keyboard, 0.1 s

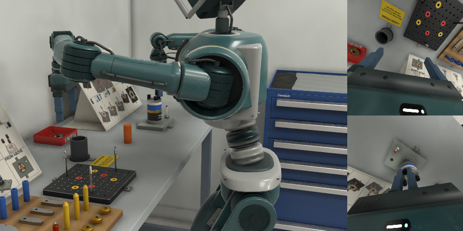R -56 437 1811, 0 100 1, 47 0 -88, 12. L -317 383 1343, 0 100 0, -10 0 -99, 110. Base. Camera 570, 0 28 96, 100 -1 0

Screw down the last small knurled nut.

R> z10
